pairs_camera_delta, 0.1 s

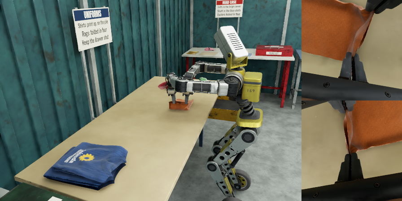R 272 13 1846, -2 89 45, 35 -42 84, 2. L 184 11 1895, 15 91 40, -34 42 -84, 4. Base. Camera 1620, -5 -93 -37

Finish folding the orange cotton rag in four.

R: position x=+6 y=-15 z=+14 rotation rx=-0.6 ry=+0.0 rz=+0.3 grip=+2 | L: position x=+5 y=-13 z=+10 rotation rx=+0.6 ry=+0.2 rz=-0.4 grip=-4
